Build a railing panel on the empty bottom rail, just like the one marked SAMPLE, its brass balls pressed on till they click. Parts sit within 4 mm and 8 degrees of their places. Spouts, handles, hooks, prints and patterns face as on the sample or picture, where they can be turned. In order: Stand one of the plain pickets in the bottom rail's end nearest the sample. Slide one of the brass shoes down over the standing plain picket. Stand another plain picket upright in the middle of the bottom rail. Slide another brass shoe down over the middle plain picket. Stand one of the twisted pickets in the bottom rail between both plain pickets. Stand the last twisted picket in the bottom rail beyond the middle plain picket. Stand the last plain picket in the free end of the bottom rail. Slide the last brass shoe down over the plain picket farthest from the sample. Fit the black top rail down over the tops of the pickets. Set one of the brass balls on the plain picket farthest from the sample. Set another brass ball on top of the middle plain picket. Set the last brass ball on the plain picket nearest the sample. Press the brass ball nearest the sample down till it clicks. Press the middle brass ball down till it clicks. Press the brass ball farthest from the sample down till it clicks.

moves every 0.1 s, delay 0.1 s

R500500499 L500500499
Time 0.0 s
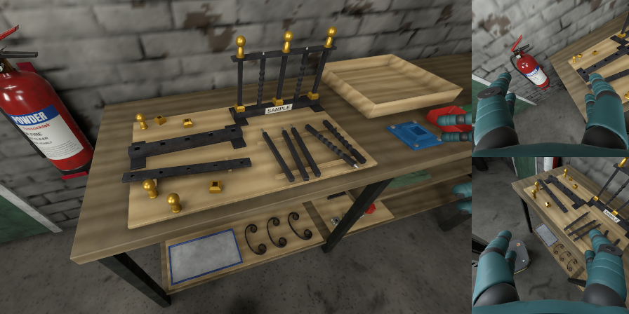C547 R582555301431563536538489592112t519434631i519566631m481566631r481434631e626578231 L385522311490551586593535490111t519566631i519434631m481434631r481566631e375561232 E497546

B504500503
B513499509
B525499518
B537499526
B546499533
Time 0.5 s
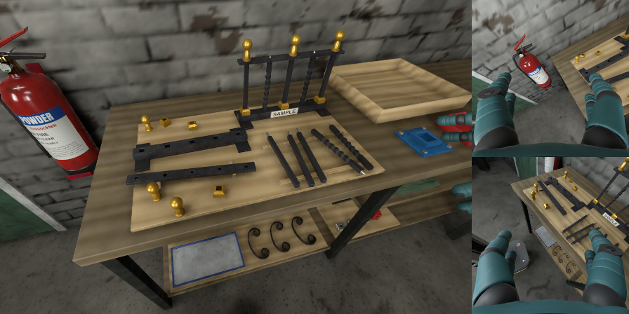C546 R581555301431562537538488592112t519434631i519566631m481566631r481434631e625578230 L385522311490550586593535490111t519566631i519434631m481434631r481566631e375562233 E497546

B553499537
B556500540
B556500540
B552499537
B545499532
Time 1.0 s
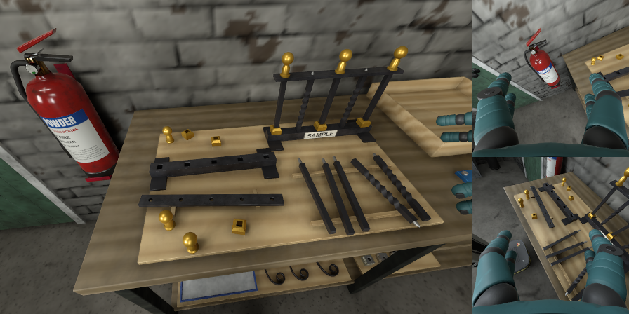C547 R581555301431563536538489592112t519434631i519566631m481566631r481434631e626578230 L385522311490551585593535490111t519566631i519434631m481434631r481566631e375561231 E497546

B535499525
B524499517
L500498494 B512500508
hold
hold
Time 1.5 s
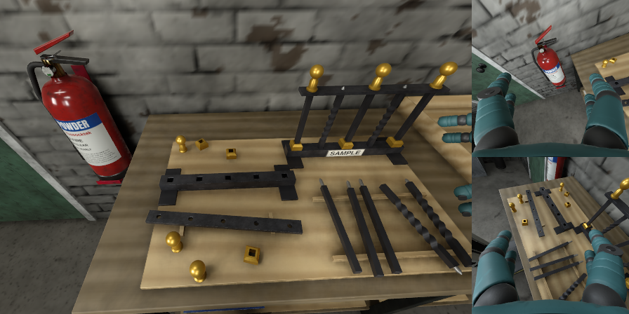C547 R581555300431563536538489592112t519434631i519566631m481566631r481434631e625578229 L385522310490551585593535490111t519566631i519434631m481434631r481566631e375562230 E497546

R500499498
hold
hold
R500501501494503500500t500509500i500491500m500491500r500509500 L500500501
R500503500488507500500t500512500i500488500m500488500r500512500
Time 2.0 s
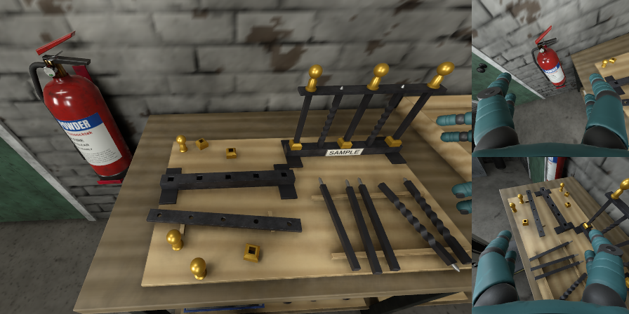C547 R581555301431563536538489592112t519434631i519566631m481566631r481434631e625578230 L385522311490551585593535490111t519566631i519434631m481434631r481566631e375561231 E497546

R500511501478513498500t500511500i500489500m500489500r500511500
R500522505471518496500t500511499i500490499m500490499r500510499
R500537509467522494500t500511500i500489500m500489500r500511500
R500550513466526491500t500511500i500489500m500489500r500511500
R500561515467528488500t500512500i500488500m500488500r500512500
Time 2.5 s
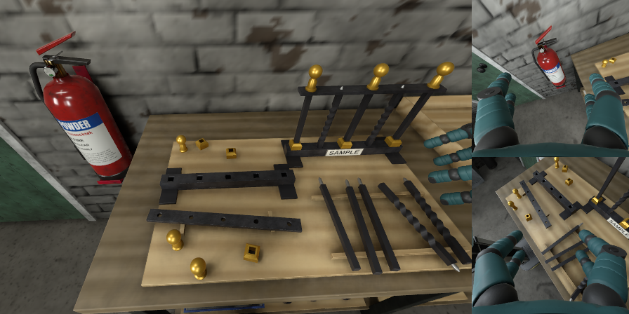C547 R582566303442578524560521577076t519455631i519547631m481547631r481453631e628571232 L385522311490551585593535490111t519566631i519434631m481434631r481566631e375561232 E497546

R500567516470529486500t500512500i500489500m500489500r500511500
R500570515474529484500t500512500i500489500m500489500r500511500
R500571514477530483500t500512500i500488500m500488500r500512500
R499572514480531481500t500512500i500488500m500488500r500512500
R499571513483532479500t500511500i500488500m500488500r500512500
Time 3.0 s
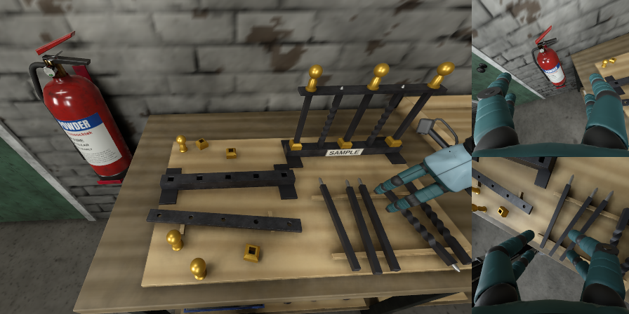C547 R582595310468594509590527535042t519473631i519531631m481531631r481469631e630562238 L385522311490551585593535490111t519566631i519434631m481434631r481566631e375561232 E497546

R499566510487531478500t500506500i500489500m500489500r500511500
R499559507490529479500t500503500i500494500m500494500r500506500
R499546504493524483500t500503499i500496499m500496499r500504499
R500533502496519487500t500501500
R500519500498512492500
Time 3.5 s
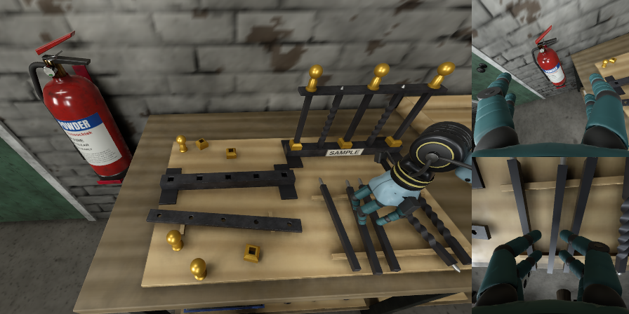C547 R582618313496600500600504495024t519480631i519521631m481521631r481479631e629550252 L385522311490551585593535490111t519566631i519434631m481434631r481566631e375561231 E497546

Ri500499500m500499500r500501500
hold
hold
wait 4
R501499498
hold
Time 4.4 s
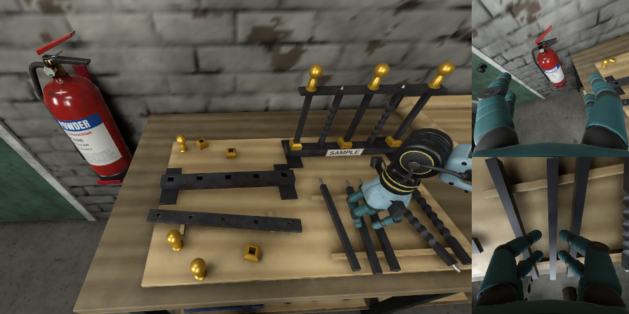C547 R582620313500600499599500490024t519480631i519520631m481520631r481480631e628549254 L385522311490551585593535490111t519566631i519434631m481434631r481566631e375561231 E497546

hold
hold
R500500499
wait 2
R500505498501499499500
R500510497e499496502
R500513497e499495503
